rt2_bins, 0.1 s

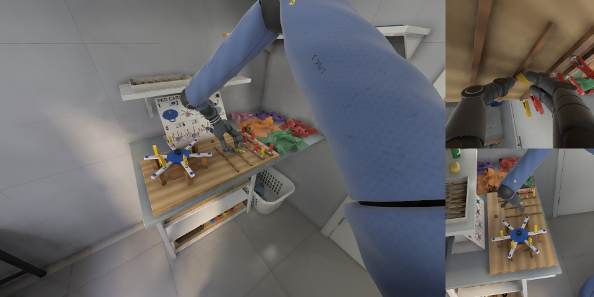R 781 -199 53, -16 -53 -83, 71 -64 28, 24, tips 0 -21 177, 15 20 178, -15 30 178. Base. Head -10 35. Camera 144 -18 516, 80 -14 -58, -17 -99 0

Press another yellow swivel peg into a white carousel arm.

0 128 128 126 128 128 128 216 128 128 128 128 128 128 128 128 128 128 128 128 128 128
